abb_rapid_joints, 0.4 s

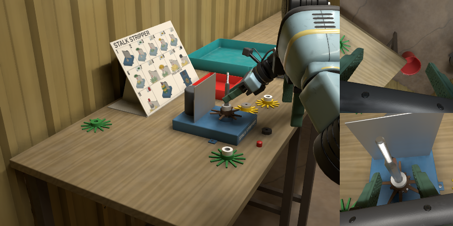R joints -26 107 56 129 45 -69 -99, 545 -384 129, 73 -22 -65, -27 -96 1, 54. L joints 138 18 -67 97 -70 115 -93, 429 57 286, 0 0 -100, 0 100 0, 110. Torso joints 342. Base. Camera 581 824 629, 12 -90 -42, -99 -12 -2
T_ROB_R: MoveAbsJ [-25.8,106.8,55.6,129.2,45.5,-69.2,-98.5], vmax, fine, tool0;
T_ROB_R: g_MoveTo 53.8;
T_ROB_L: MoveAbsJ [137.6,17.9,-66.6,96.8,-69.6,115.2,-93.3], vmax, fine, tool0;
T_ROB_L: g_MoveTo 110.0;
Set_torso [341.6];
Set_base [0.0,0.0,0.0];

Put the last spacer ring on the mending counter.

T_ROB_R: MoveAbsJ [-29.1,107.7,52.4,127.9,39.9,-65.3,-94.7], vmax, fine, tool0;
